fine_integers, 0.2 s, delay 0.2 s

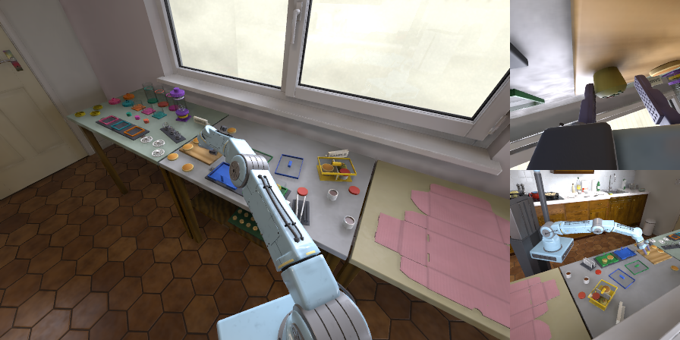R 886 76 835, 59 -19 -78, 47 87 15, 52. Base. Head -18 42. Camera 20 159 1461, 71 -23 -67, -31 -95 0
88634,7610,83532,6634,23777,-322,5200,0,0,0,-3135,7322

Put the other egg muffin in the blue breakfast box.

88667,7539,83563,6634,23767,-327,3600,-4,-1,0,-3140,7322
